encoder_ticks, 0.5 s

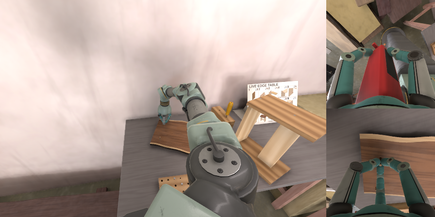R joints 76 66 -111 41 -87 75 -45, 420 -688 917, 0 0 -100, -100 9 0, 3, tips 0 -10 146, 8 4 146, -9 4 146. L joints 143 52 -108 107 -102 131 -53, 377 286 1362, 2 1 -100, 51 -86 0, 39, tips 0 24 145, 19 -17 146, -31 -9 146. Torso joints 497. Base. Head -59 36. Camera 71 -77 1548, 41 -69 -59, -86 -51 0
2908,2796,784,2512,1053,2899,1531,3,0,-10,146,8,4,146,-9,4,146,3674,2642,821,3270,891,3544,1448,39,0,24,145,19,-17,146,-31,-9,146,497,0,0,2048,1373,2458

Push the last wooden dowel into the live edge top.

2901,2790,787,2500,1058,2900,1528,10,0,-14,146,12,6,147,-12,6,146,3675,2641,821,3268,891,3545,1446,24,-1,-8,125,-19,6,115,16,13,113,497,0,0,2048,1374,2459
